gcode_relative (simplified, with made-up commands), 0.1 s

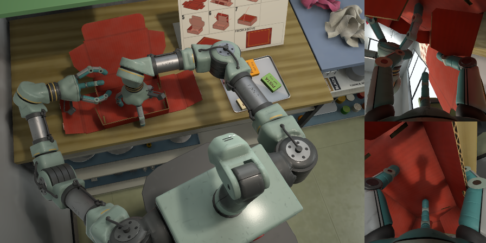R 495 26 18, -1 2 -100, -34 94 2, 113, tips 0 -66 147, 58 34 147, -52 31 148. L 586 102 109, -6 -95 -30, 61 20 -76, 58, tips 0 35 146, 34 -19 147, -33 -19 147. Base. Camera -37 176 1116, 34 -22 -91, -47 -88 4

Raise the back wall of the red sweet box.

T1 G91 G1 X0.0 Y0.0 Z0.0 A0.0 B0.0 C0.0 S115.0
T1 M100 (thumb) 0.0 -1.4 -0.4
T1 M100 (middle) -1.1 0.9 0.0
T2 G91 G1 X-6.9 Y2.5 Z-1.5 A-0.4 B0.0 C-1.5 S58.9
